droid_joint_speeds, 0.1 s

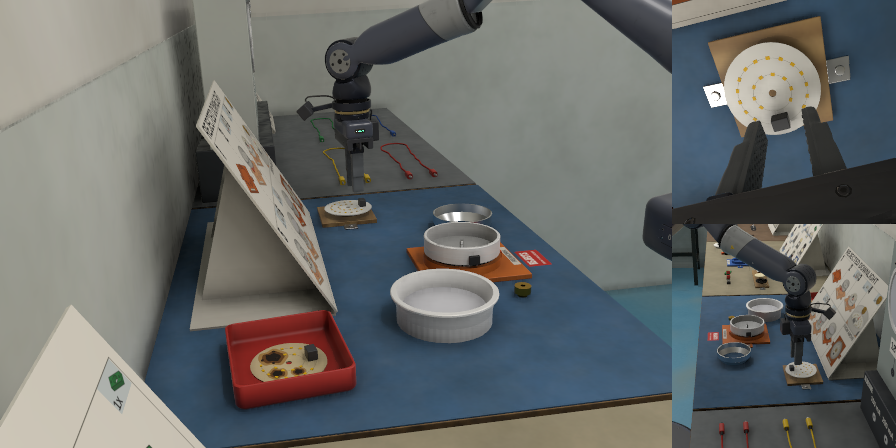R joints 54 67 44 0 70 -40, 431 -507 885, 0 0 -100, -25 -97 0, 32. Torso joints 526. Base. Camera 961 537 1225, -40 -85 -34, -90 44 -5

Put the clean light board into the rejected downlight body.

[0.00, -0.04, 0.27, 0.00, -0.23, 0.00, 0.71, 0.000, 0.000, 0.000, 0.00]
